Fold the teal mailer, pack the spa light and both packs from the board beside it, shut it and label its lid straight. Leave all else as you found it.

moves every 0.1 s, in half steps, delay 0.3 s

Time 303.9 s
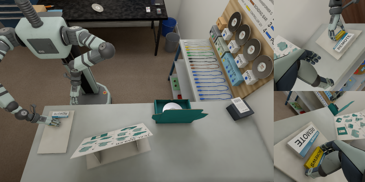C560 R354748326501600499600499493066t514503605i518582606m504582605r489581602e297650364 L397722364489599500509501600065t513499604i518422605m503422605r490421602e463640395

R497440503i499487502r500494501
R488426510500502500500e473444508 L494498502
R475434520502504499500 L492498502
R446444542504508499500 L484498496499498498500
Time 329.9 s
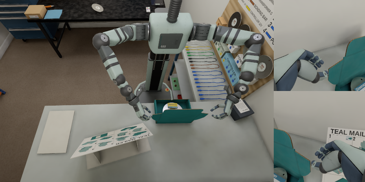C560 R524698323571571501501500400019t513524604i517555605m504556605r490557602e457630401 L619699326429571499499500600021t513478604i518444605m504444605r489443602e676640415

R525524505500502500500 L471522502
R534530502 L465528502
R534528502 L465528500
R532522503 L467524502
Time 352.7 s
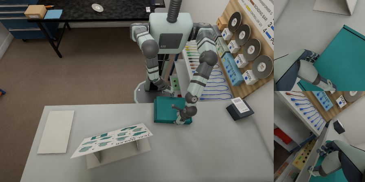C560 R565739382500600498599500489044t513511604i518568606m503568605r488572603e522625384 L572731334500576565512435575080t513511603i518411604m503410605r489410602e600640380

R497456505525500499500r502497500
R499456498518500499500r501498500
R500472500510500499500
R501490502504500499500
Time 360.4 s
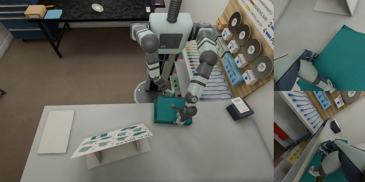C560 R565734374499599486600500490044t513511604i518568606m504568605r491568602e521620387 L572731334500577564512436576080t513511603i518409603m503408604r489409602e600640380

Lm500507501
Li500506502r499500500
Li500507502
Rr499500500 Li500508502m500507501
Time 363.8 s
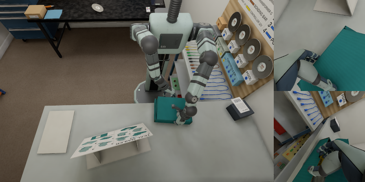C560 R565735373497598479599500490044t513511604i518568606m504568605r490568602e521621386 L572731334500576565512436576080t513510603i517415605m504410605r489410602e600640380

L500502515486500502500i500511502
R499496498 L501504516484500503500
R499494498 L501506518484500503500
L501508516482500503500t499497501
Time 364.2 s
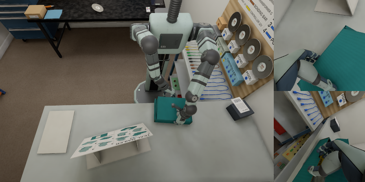C560 R565735373497598479599500490044t513511604i518568606m504568605r490568602e521621386 L572731334499579561512439579080t513511603i518415605m504410605r489410602e602638380

R499494498 L501510516482502503500t499496501i499506501
R500494500r498501499 L501512516482502503500t499495502
R501494502 L500512515482500503500
R501496504 L500512515482500503500t499494502
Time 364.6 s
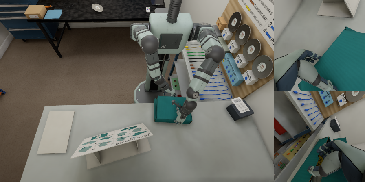C560 R565734373497598480599501490044t513511604i518568606m504568605r490567602e521621386 L572732335497586551513450585080t513514602i518420606m504410605r489410602e606632381

R502496506r498501500 L502512514482500501500
R500496506 L502514512482500501500t499493502
R500494506 L501514510482502503500
R500490508501502498500r498501501 L500514508482502503500t498492502
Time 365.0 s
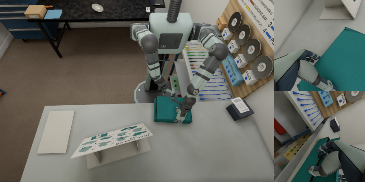C560 R565734373497598480599501490044t513511604i518568606m504568605r490568601e521620386 L572733336495592539514462591080t513513602i517420606m504410605r489410602e609629382

R500484513506502498500 L502514508482500503500
R498480515510500499500 L502512506484500503500t498492502i501505501
R499478517510500499500r501500500 L502508506486500502500
R501476516510500499500r502499500 L502508506488500502500
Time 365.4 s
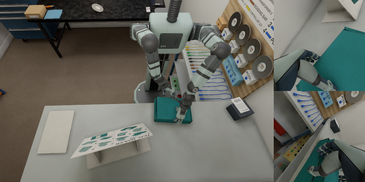C560 R565733375498598480599500489044t513511604i518568606m504568605r488568602e521620387 L572735336493596527515475596080t513513603i517420606m504410605r489410602e611628382

R500478515510500499500 L502508506490500501500t499493502
R500484508508500500500 L502508506494500500500i500503501
L501506504
R501498502 Lt499494501i500502500
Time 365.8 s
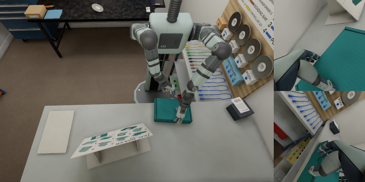C560 R565729378498599486599500489044t513511604i518568606m504568605r488569602e519615389 L572736336492598517515484598080t513511603i518421607m504410605r489410602e612628382

hold
Li500500499
Li500501500
Lt499494501
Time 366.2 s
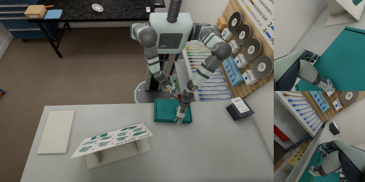C560 R565727380499600491599500489044t513511604i518568606m504568605r489568602e518613390 L572736336491599514515487598080t513510603i518421607m504410605r489410602e612628382

Lt499495500i499502501
Lt499496500
Lt499497500
Lt499497501i500501500
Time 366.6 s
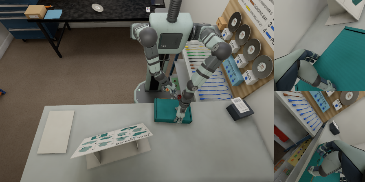C560 R565727380499600491599500489044t513511604i518568606m504568605r489568602e518613390 L572737337491599514515487598080t513510603i518420606m504410605r489410602e612629382

Li500500499
Li500499499
Lt500496501i500499500
Li500497500
Lt500497500i500494499
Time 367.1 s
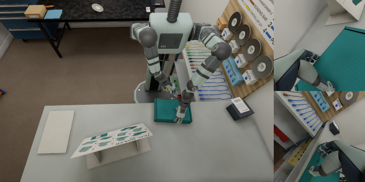C560 R565727380499600491599500489044t513511604i518568606m504568605r489568602e518613390 L572737336491599514515487598080t512509603i517421606m504410605r489410602e612629382

Lt500498500i501492498
Lt500498500
hold
hold
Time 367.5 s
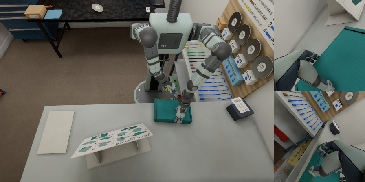C560 R565727380499600491599500489044t513511604i518568606m504568605r489568602e518613390 L573737337491599515515487598080t512508603i517416606m504410605r489410602e612629382

hold
hold
hold
hold
Lt501498500
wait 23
Lt501498501
hold
hold
hold
hold
hold
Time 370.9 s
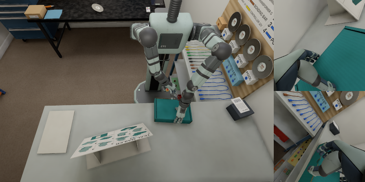C560 R565727380499600491599501489044t513511604i518568606m504568605r489568602e518613390 L573737336491599514515487598080t513509603i518411604m504410605r489410602e612629382

hold
hold
hold
hold
hold
hold
hold
hold
hold
hold
hold
hold
hold
hold
hold
hold
hold
hold
hold
hold
hold
hold
hold
hold
hold
hold
hold
hold
hold
hold
Lt500498500
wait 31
Lt501498501
hold
hold
hold
hold
hold
hold
hold
hold
hold
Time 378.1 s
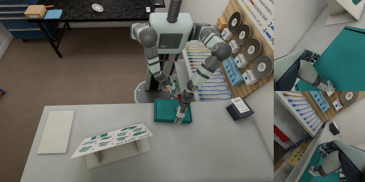C560 R565727380499600491599501489044t513511604i518568606m504568605r489568602e518613390 L573737336491599514515487598080t513509603i518411604m504410605r489410602e612629382

hold
hold
hold
hold
hold
Lt500498500
hold
hold
hold
hold
hold
hold
hold
hold
hold
hold
hold
hold
hold
hold
hold
hold
hold
hold
hold
hold
hold
hold
hold
hold
hold
hold
hold
hold
hold
hold
hold
hold
hold
hold
hold
hold
hold
hold
hold
hold
hold
hold
hold
hold
Lt501498500
hold
hold
hold
hold
hold
hold
hold
hold
hold
hold
hold
hold
hold
hold
Lt500498501
hold
hold
hold
hold
hold
hold
hold
hold
hold
hold
hold
hold
hold
hold
hold
hold
hold
hold
hold
hold
hold
hold
hold
hold
hold
Lt500498500
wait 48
Lt501498500
hold
hold
hold
hold
hold
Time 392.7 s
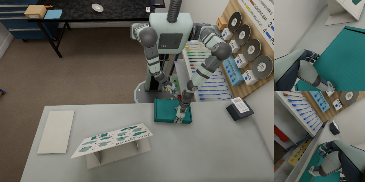C560 R565727380499600491599501489044t513511604i518568606m504568605r489568602e518613390 L573737337491599514515487598080t513509603i518411604m504410605r489410602e612629382

hold
hold
hold
Lt500498501
hold
hold
hold
hold
hold
hold
hold
Lt500498500
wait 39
R472490496503516495500t500502500i500497499m500498500r500498500 L499474502
R441482493507532489500t500505500i500494499m500495500r500495500 L502446501496502501500
R416474492510542486500i500495500r500495500 L516432497492504500500t500502501
R399472491510550484500t500505500i500496500m500495500r500495500 L536432493486510502500t500503501e551458522
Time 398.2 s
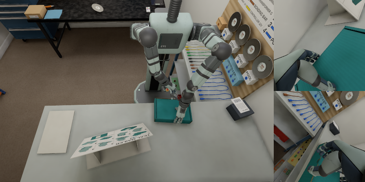C560 R565727380499600491599501489044t513511604i518568606m504568605r489568602e518613390 L573737337491599514515487598080t513508603i518411604m504410605r489410602e612629382

R390470483512558484500t500502500i500499500m500499500 L574434482476518505500t500503500e590466527
R388474476514560483500t501512498i500494499m500497499 L608440471466524506500
R387478474514558483500t500501500i500499500m500499500 L622448467462528507500
R386480476514556483500t500507499i500496500m500498500 L620458467463528509500
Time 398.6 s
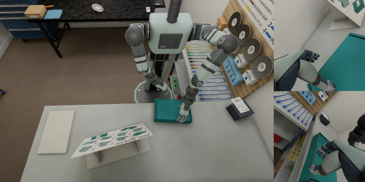C560 R551722378505600497593494464036t513515604i518563605m504564605r489564602e499611391 L575726336491599510518491598080t513508603i518411604m504410605r489410602e618619386

R386480483512554486500t499496501i500502501m500500501 L616468469464526507500
R386480491512554486500 L612474470464526507500
R385480500512558484500 L599478474466524506500
R388482503512560484500i500501500 L580484480473520506500
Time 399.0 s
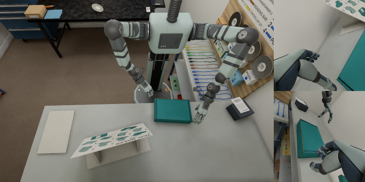C560 R523717372520598502563489423027t513521604i518559605m504561605r490561602e474609401 L601713327484598485538520590080t513510603i518411604m504410605r489410602e644617395

R392484502514558483500 L545490488484510503500
R398486496512554486500 L514496498
R412490493511546488500 L498498501500500500500
R431492494507536489500
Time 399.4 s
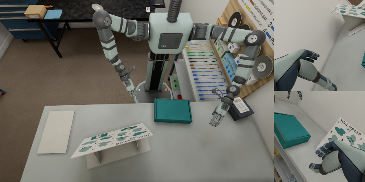C560 R499712371533595499523491403030t512518605i518561606m504561605r490561602e460607416 L622707320475591465551542575080t513510603i518411604m504410605r489410602e660626402

R461496497503520495500
R490498501502506499500
hold
R503498503
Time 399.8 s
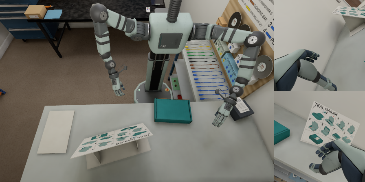C560 R480710369541591494488499401030t512518605i518561606m504561605r490561602e457605423 L624707319475590464552544573080t513510603i518411604m504410605r489410602e661627402

hold
hold
L499498504
L499498504
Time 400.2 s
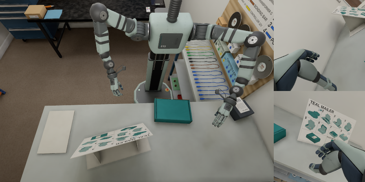C560 R478710369542591494485500401030t512518605i518561606m504561605r490561602e457604424 L624707319475590464551544574080t513510603i518411604m504410605r489410602e661627402

hold
hold
B499499504
B496497514
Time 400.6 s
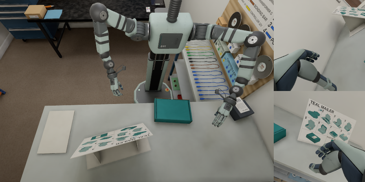C560 R478710369542591494485500401030t512518605i518561606m504561605r489561602e457604424 L623707320475590464552544574080t513510603i518411604m504410605r489410602e661627402

B492493529
L500496506 B489490544
B486487556
B484485564
B482483569
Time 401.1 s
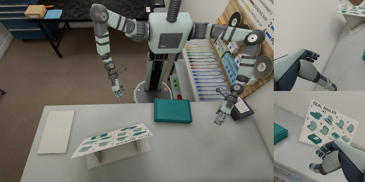C560 R482710367542591496490500401030t512518605i518561606m504561605r489561602e458604421 L629707324476590463548544576080t513510603i518411604m504410605r489410602e662627408

B482483570
B483484567
B485486560
B487488552
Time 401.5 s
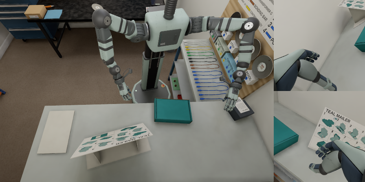C560 R496710361542591504508500400030t512518605i518561606m504561605r489561602e462604409 L648707347484590459533544583080t513510603i518411604m504410605r489410602e666627436

B490491539
B494494524
B498498509
hold
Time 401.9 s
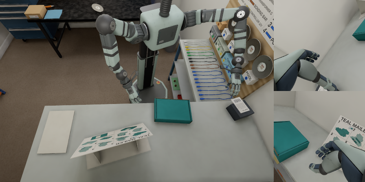C560 R510710358540591511527500404030t512518605i518561606m504561605r490561602e469604399 L663707372492590457517544588080t513510603i518411604m504410605r489410602e663627462

hold
hold
hold
hold
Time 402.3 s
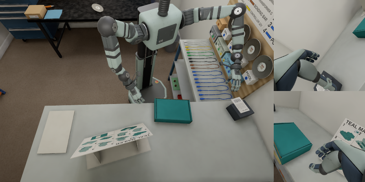C560 R513710357540591513531500405030t512518605i518561606m504561605r490561602e470604396 L665707378494590456513544589080t513510603i518411604m504410605r489410602e662627468

hold
hold
hold
hold
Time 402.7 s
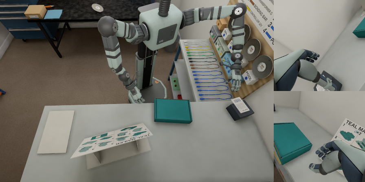C560 R514710357540591513531500405030t512518605i518561606m504561605r490561602e470604396 L665707378494590456513544589080t513510603i518411604m504410605r489410602e662627468

Lr500508501
Li501500500r500531497
Li502500500m501500500r502552476
Lr503547455
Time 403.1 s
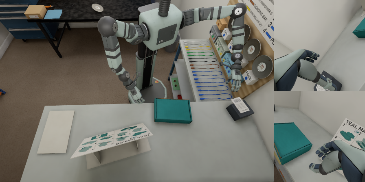C560 R514710357540591513531500405030t512518605i518561606m504561605r490561602e470604396 L665707378493590457513544589080t513510603i518411604m504410605r489410602e662627468

Lr503526457
Lm501500500
Lr500500492
Lt499498501i500501501
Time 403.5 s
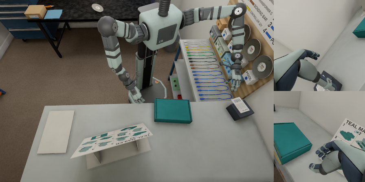C560 R514710357540591513531500405030t512518605i518561606m504561605r490561602e470604396 L665707378493590457513544589080t513510603i520411604m504410605r490461582e662627468

L504508505492500500500t499495501i500507501m500504500
L511522509478498505500t500492501i500511501m500507500
L519538515466496506500t500490501i500511501m500510500
L526548517458494507500t500489500i500507499m500511500
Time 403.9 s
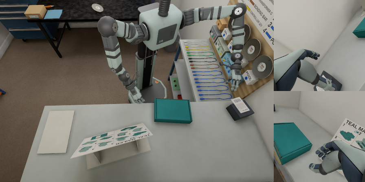C560 R514710357540591513531500405030t512518605i518561606m504561605r490561602e470604396 L665707378493590457513544589080t513510603i520411604m505410605r492467556e662627468

L532552515457490503500t500489500i500506499m500512500
L533550511462486499500t500490500i500508500m500512500
L533548505466480498500t500490500i500510500m500512500
L535548498468474499500t500489500i500511500m500511500
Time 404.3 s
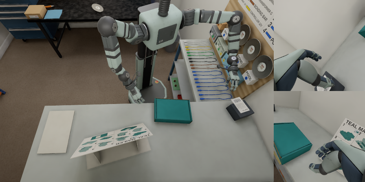C560 R514710357540591513531500405030t512518605i518561606m504561605r489561602e470604396 L669714379491577437509563577065t513499605i520424606m505420605r492467556e667644471

L536546493473470500500t500490500i500511500
L532542488477472499500t500497500i500505500m500505500
L527534479482476497500t500497500i500504500m500504500
L522528470487478498500t500497499i500503499m500503499r500500499
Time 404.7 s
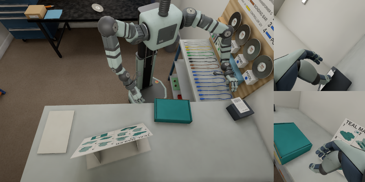C560 R514710357540591513531500405030t512518605i518561606m504561605r490561602e470604396 L678725379502558419499581558040t512487605i520434606m505434606r492467556e665669469

L517518468491482499500t501487497i499508498m500507498r500500498
L511510469496488499500t500499500i500501500m500501500r500500499
L510502470498490499500
L507500475i501496501r500500501
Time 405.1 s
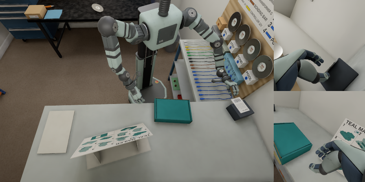C560 R514710357540591513531500405030t512518605i518561606m504561605r490561602e470604396 L685732374519546413490589545028t512482605i520441606m505440605r492467556e655688464

L504500486500496500500
hold
hold
L499496502
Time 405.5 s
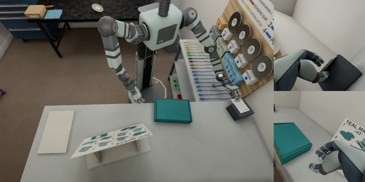C560 R514710357540591513531500405030t512518605i518561606m504561605r489561602e470604396 L687734368525544414488590542025t512479604i520442605m505442605r492467555e648696460

hold
Lt500497500i500503500m500502500
Lt500494500i500506500m500505500
hold
Lt500495500i500506500m500505500
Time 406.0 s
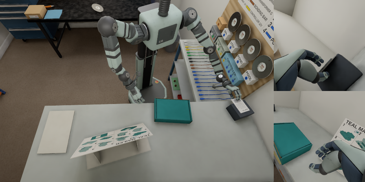C560 R514710357540591513531500405030t512518605i518561606m504561605r490561602e470604396 L688734367526544414487590542026t512480605i520441605m505441605r492467556e647696459

Lt500495500i500506500m500505500
Lt500495500i500506500m500505500
Lt500495500i500506500m500505500
Lt500495500i500506500m500505500
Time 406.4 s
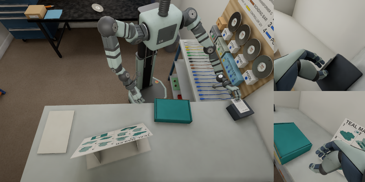C560 R514710357540591513531500405030t512518605i518561606m504561605r489561602e470604396 L688734367526544414487590542014t513474605i520448606m505447605r492467556e647696459

Lt500495500i500506500m500505500
Lt500495500i499502499m500505500
Lt500497500i499504499m500501500
Lt501486494i497509496m499505496r500500499
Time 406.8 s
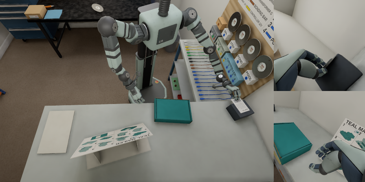C560 R514710357540591513531500405030t512518605i518561606m504561605r490561602e470604396 L688734367526544414487590542002t513469605i521454606m505453606r492467556e647696459

Lt503476488i496514494m499510493r500500497
Lt504470483i495518492m499514491
L499498502500500500500t504473485i496518492
L499492504m499514492r500500498
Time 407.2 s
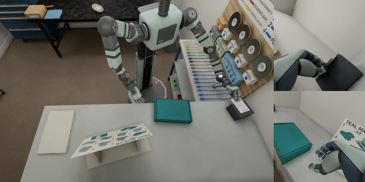C560 R514710357540591513531500405030t512518605i518561606m504561605r489561602e470604396 L688734367526544414487590542000t512466605i520455606m505454605r492466555e647696459

L499480509r500500498
L494464514r500500498
L492448523i495516492m499512493r500500498
L492434530
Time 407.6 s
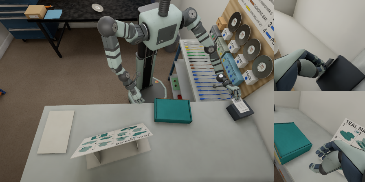C560 R514710357540591513531500405030t512518605i518561606m504561605r490561602e470604396 L688732367526544414487590542000t513464604i520456606m505456604r492466552e648695459

L486432536r500500498e547426536
L477440547e541436544
L471448555e532446551
L468458558t504475486r500499499e525462555
